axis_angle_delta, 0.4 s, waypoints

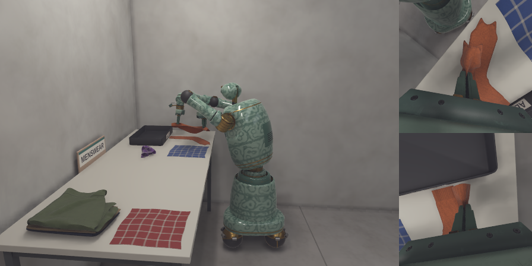R 685 16 892, 13 5 -99, 42 -91 1, 3. L 425 27 891, -1 1 -100, 58 81 0, 3. Base. Camera -699 2026 1436, 49 -84 -25, -86 -50 0

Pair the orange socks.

right position: -3.1 5.8 -1.5; rotation: 0.12 -0.08 0.99 1.7; gripper: 0.2
left position: -3.2 5.2 -1.4; rotation: -0.03 0.11 0.99 1.9; gripper: 0.1
base: 0.0 0.0 0.0
